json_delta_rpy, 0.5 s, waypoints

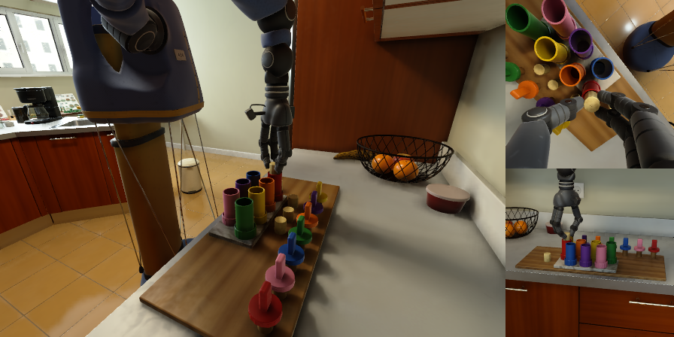R 582 -456 138, 0 -1 -100, -47 88 -1, 18, tips 0 -20 177, 15 22 178, -15 19 178. Base. Camera 617 -1074 365, -15 92 -37, 99 15 -2

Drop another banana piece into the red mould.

{"arm": {"position": {"x": 0.5, "y": 0.2, "z": -3.1}, "grip": 0.16, "thumb": {"thumb_x": 0.0, "thumb_y": -3.3, "thumb_z": 0.0}, "index": {"index_x": 0.0, "index_y": 3.3, "index_z": 0.1}, "middle": {"middle_x": 0.0, "middle_y": 3.3, "middle_z": 0.1}}}
